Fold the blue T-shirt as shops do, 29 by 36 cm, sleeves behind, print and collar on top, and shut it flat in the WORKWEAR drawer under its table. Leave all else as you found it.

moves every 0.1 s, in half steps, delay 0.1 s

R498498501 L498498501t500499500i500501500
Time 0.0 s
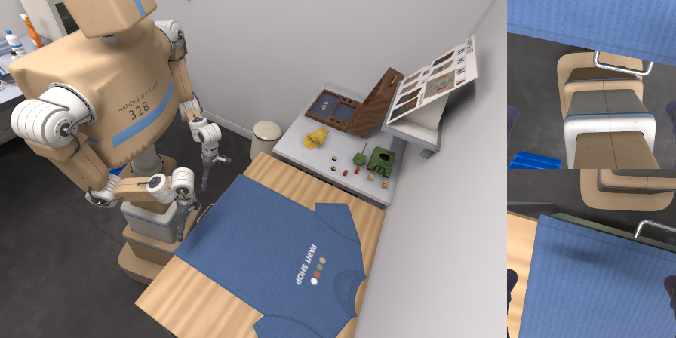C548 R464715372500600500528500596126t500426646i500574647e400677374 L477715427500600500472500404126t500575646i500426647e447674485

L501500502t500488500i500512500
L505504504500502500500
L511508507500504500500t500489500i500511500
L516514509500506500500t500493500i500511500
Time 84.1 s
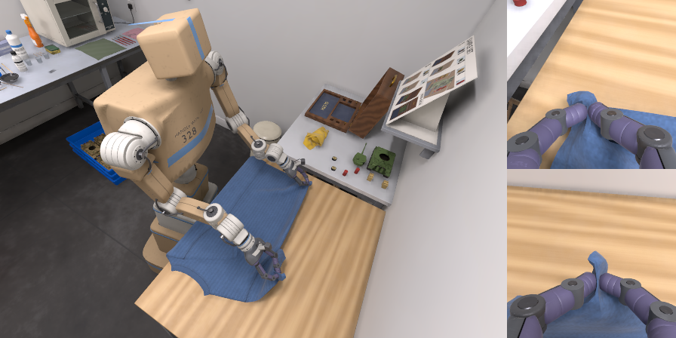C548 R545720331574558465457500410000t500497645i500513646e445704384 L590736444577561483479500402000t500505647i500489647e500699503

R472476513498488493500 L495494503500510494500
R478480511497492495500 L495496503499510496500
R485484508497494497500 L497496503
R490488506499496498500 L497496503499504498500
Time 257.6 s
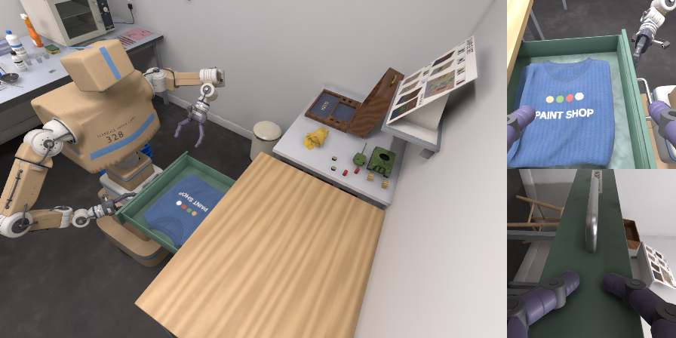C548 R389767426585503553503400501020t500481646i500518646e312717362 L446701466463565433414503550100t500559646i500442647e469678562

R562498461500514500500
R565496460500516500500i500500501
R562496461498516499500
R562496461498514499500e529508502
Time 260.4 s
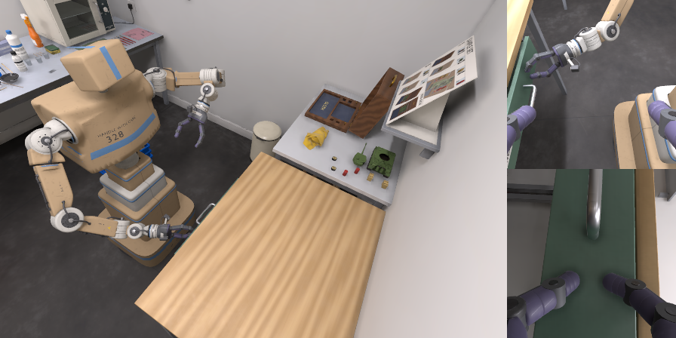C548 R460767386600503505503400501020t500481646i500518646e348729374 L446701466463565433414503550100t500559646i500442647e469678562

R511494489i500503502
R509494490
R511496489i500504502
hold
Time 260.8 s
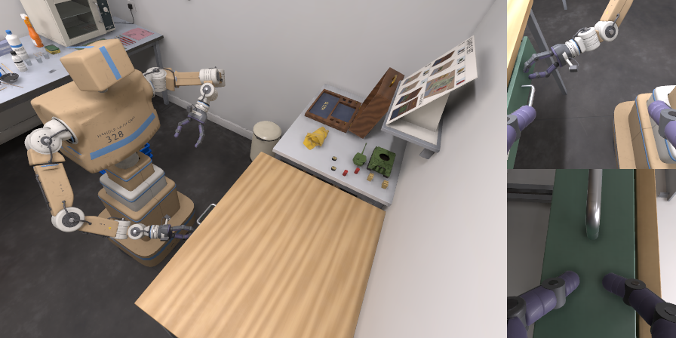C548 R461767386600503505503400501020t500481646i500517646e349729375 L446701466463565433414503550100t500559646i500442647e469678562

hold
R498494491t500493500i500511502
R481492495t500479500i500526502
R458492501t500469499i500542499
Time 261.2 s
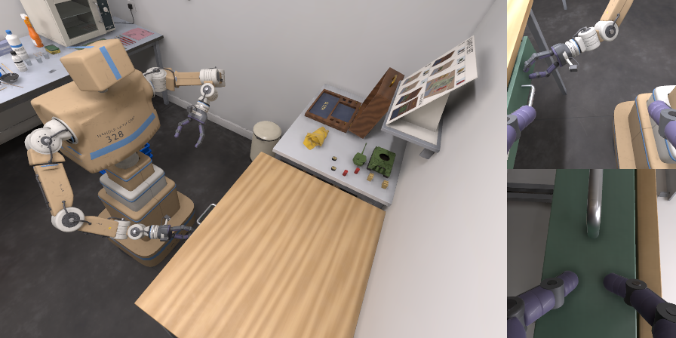C548 R460767385600504504504400501027t500477646i500521646e349729375 L447702466463565433414503550100t500559646i500442647e469678562

R439492512t500477500i500533498e458492478
R428488513t500489500i500511498e452488477
R427486509i500497500e452488479
R429486508501500498500i500493501e451488481
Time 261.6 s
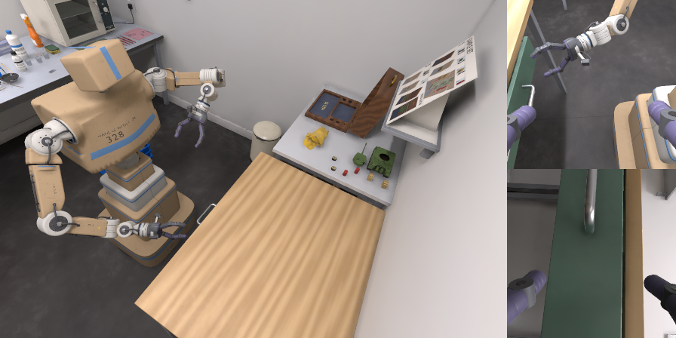C548 R448765386600504504504400501086t500451646i500554646e340727370 L446701466463565433414503550100t500559646i500442647e469678562

R428484505
R430482506
R430482506i500499500
R432482504
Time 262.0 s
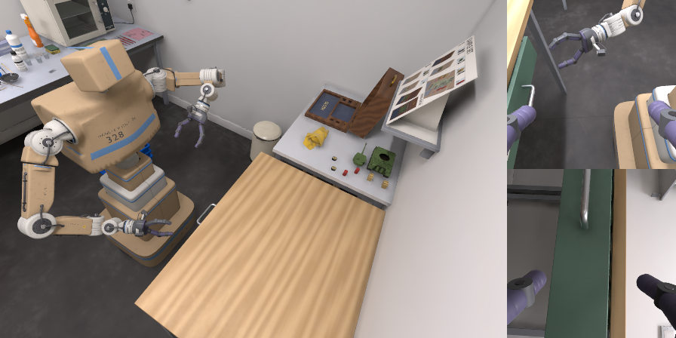C548 R433762387600504503504400500081t500451646i500549647e329724365 L446701466463565433414503550100t500559646i500442647e469678562

R431482504
R443484505
R453486504
R468490504
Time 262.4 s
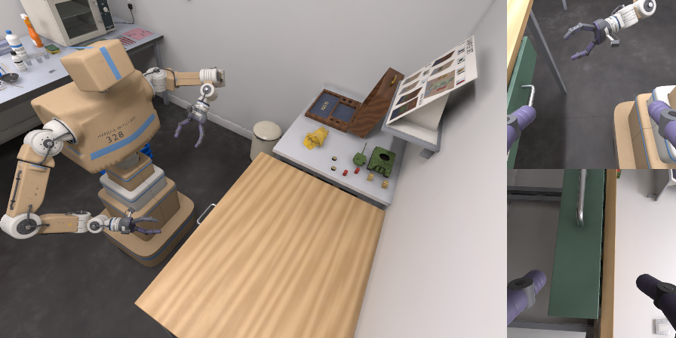C548 R421759388600504503504400500081t500451646i500548647e319720363 L446701466463565433414503550100t500559646i500442647e469678562

R479494502
R489496501
hold
hold
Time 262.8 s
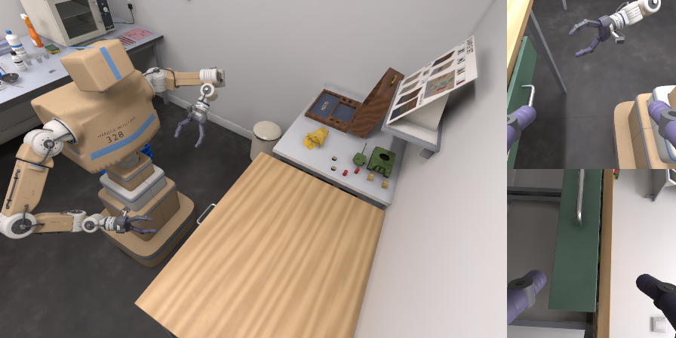C548 R417759388600503504503400500081t500451646i500548647e315718362 L446701465463565433414503550100t500559646i500442647e469678562

hold
hold
hold
hold
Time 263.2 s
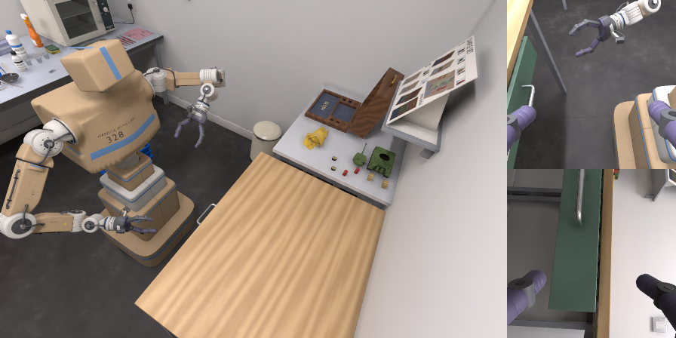C548 R417759388600503504503400500081t500451646i500548647e315718362 L446701465463565433414503550100t500559646i500442647e469678562

hold
hold
hold
hold
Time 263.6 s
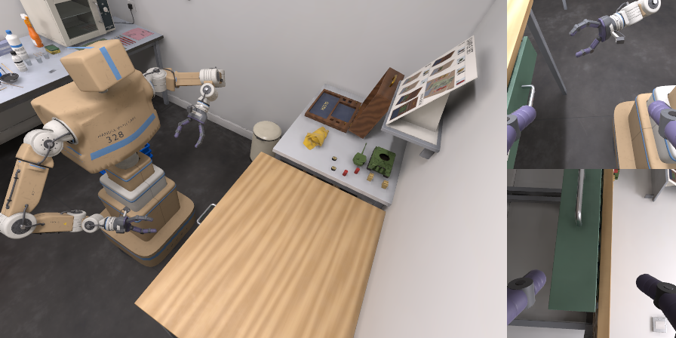C548 R417759388600503504503400500081t500451646i500548647e315718362 L446701465463565433414503550100t500559646i500442647e469678562

done
